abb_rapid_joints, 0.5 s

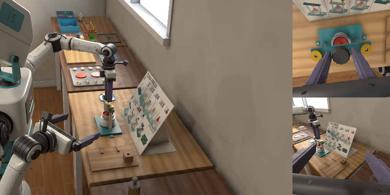R joints -1 55 53 133 -59 77 -2, 347 -248 1255, 56 80 -23, 77 -60 -21, 128. L joints 120 59 -116 90 -75 89 37, 482 372 1043, 0 0 -100, 15 -99 0, 52. Torso joints 394. Base. Camera 368 -1322 1926, 16 87 -46, 99 -15 6
T_ROB_R: MoveAbsJ [-0.5,55.2,53.1,133.2,-58.8,76.5,-1.6], vmax, fine, tool0;
T_ROB_R: g_MoveTo 128.0;
T_ROB_L: MoveAbsJ [119.7,58.7,-116.3,90.2,-75.0,89.5,36.6], vmax, fine, tool0;
T_ROB_L: g_MoveTo 52.3;
Set_torso [394.4];
Set_base [0.0,0.0,0.0];

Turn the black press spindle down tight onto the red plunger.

T_ROB_R: MoveAbsJ [-0.5,55.3,53.1,133.2,-58.8,76.5,-1.6], vmax, fine, tool0;
T_ROB_L: MoveAbsJ [123.0,57.9,-121.1,90.4,-73.2,87.4,99.5], vmax, fine, tool0;
